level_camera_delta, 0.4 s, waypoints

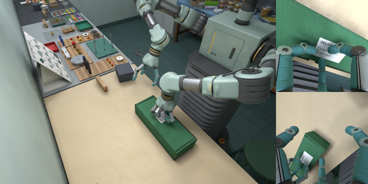R 20 627 720, -36 91 -23, 76 42 50, 119, tips 0 -68 147, 59 34 146, -59 34 147. L 119 704 507, -2 100 -1, -100 -2 3, 29, tips 0 23 133, 19 -11 132, -20 -12 132. Base. Camera 805, -1 72 70, 100 2 0

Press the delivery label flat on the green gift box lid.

R464478552511499481501t500500500i500500500m500500500 L498527504500490500500t500500500i500500500m501500499 B500500500
